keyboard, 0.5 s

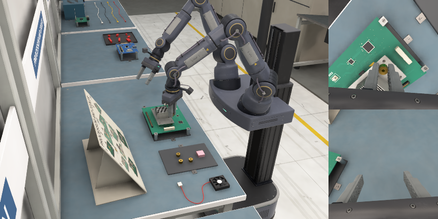R -119 792 1626, -50 77 -40, -63 0 78, 78. L 39 812 1302, 0 100 0, -55 0 -84, 17. Base. Camera 908, 0 52 86, 100 0 0

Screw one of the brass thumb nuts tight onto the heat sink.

L> f16 x17
